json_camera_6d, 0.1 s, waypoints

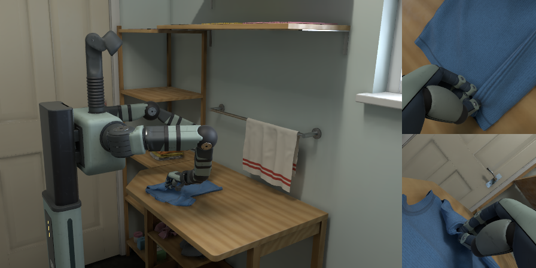R -148 246 1805, -38 73 57, -59 -66 47, 0, tips 11 40 102, 16 48 106, 4 43 104, -11 41 102. L -8 209 1980, -34 70 62, -50 -70 52, 0, tips 13 -38 102, 20 -48 106, 3 -45 104, -11 -41 102. Base. Camera 726, 1 -97 -25
{"right": {"position": [-0.148, 0.246, 1.805], "rotation": [-0.718, 0.157, -0.678, -0.585, -0.663, 0.467], "gripper": 0.000, "thumb": [0.011, 0.040, 0.102], "index": [0.016, 0.048, 0.106], "middle": [0.004, 0.043, 0.104], "ring": [-0.011, 0.041, 0.102]}, "left": {"position": [-0.008, 0.209, 1.980], "rotation": [-0.800, 0.136, -0.584, -0.497, -0.696, 0.518], "gripper": 0.000, "thumb": [0.013, -0.038, 0.102], "index": [0.020, -0.048, 0.106], "middle": [0.003, -0.045, 0.104], "ring": [-0.011, -0.041, 0.102]}, "base": [0.000, 0.000, 0.000]}

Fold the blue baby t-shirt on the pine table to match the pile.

{"right": {"position": [-0.139, 0.251, 1.794], "rotation": [-0.718, 0.155, -0.679, -0.588, -0.657, 0.472], "gripper": 0.000, "thumb": [0.015, 0.054, 0.095], "index": [0.016, 0.033, 0.099], "middle": [0.003, 0.041, 0.103], "ring": [-0.011, 0.041, 0.102]}, "left": {"position": [-0.002, 0.212, 1.972], "rotation": [-0.801, 0.141, -0.582, -0.497, -0.699, 0.514], "gripper": 0.000, "thumb": [0.015, -0.053, 0.095], "index": [0.017, -0.034, 0.100], "middle": [0.004, -0.042, 0.103], "ring": [-0.011, -0.042, 0.102]}, "base": [0.000, 0.000, 0.000]}
